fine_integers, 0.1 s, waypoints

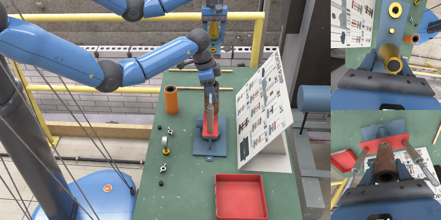R 625 48 238, 22 -3 -98, 12 99 0, 54. L 648 268 328, -3 -25 -97, -99 12 0, 56. Base. Camera 521 -893 1048, -6 73 -68, 100 1 -8
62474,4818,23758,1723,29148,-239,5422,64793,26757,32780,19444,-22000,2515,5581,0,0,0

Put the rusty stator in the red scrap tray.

62332,4844,26503,1814,29147,-224,4043,64637,26697,33107,19421,-21996,2605,4052,3,11,5
